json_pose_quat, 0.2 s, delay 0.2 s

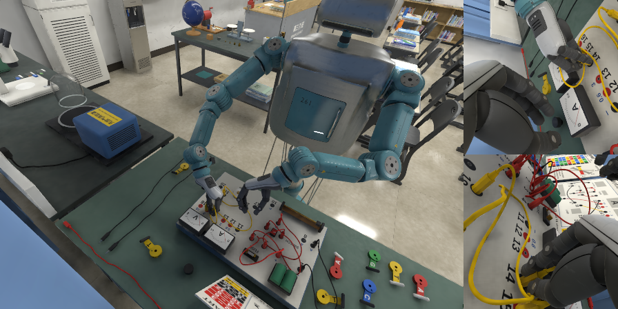R 590 -165 59, 27 14 -95, 28 94 22, 0, tips 11 40 123, 27 53 126, 6 50 124. L 590 -22 190, 44 12 -89, -26 97 0, 18, tips 15 -30 124, 24 -63 126, 6 -63 125. Base. Camera 986 91 793, -65 -33 -68, -52 85 8
{"right": {"position": [0.590, -0.165, 0.059], "rotation": [0.123, 0.153, 0.976, 0.091], "gripper": 0.000, "thumb": [0.011, 0.040, 0.123], "index": [0.027, 0.053, 0.126], "middle": [0.006, 0.050, 0.124]}, "left": {"position": [0.590, -0.022, 0.190], "rotation": [0.231, -0.125, 0.964, 0.030], "gripper": 0.018, "thumb": [0.015, -0.030, 0.124], "index": [0.024, -0.063, 0.126], "middle": [0.006, -0.063, 0.125]}, "base": [0.000, 0.000, 0.000]}

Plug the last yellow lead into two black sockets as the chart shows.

{"right": {"position": [0.589, -0.168, 0.049], "rotation": [0.122, 0.153, 0.977, 0.087], "thumb": [0.017, 0.060, 0.115], "index": [0.020, 0.038, 0.121], "middle": [0.006, 0.043, 0.120]}, "left": {"position": [0.591, -0.022, 0.189], "rotation": [0.230, -0.125, 0.965, 0.030], "gripper": 0.025, "thumb": [0.014, -0.020, 0.126], "index": [0.023, -0.075, 0.128], "middle": [0.005, -0.055, 0.119]}}
